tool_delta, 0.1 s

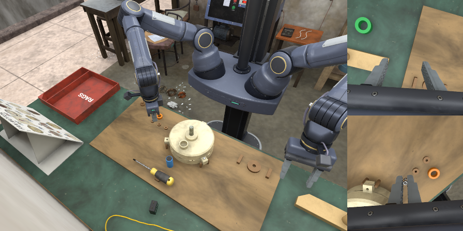R -130 713 625, 0 100 0, -19 0 98, 8. L 320 628 288, -13 95 -29, -91 0 41, 62. Base. Camera 1673, -5 75 66, 100 7 0

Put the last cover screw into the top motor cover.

R482446501500500517493 L500500500 B500500500
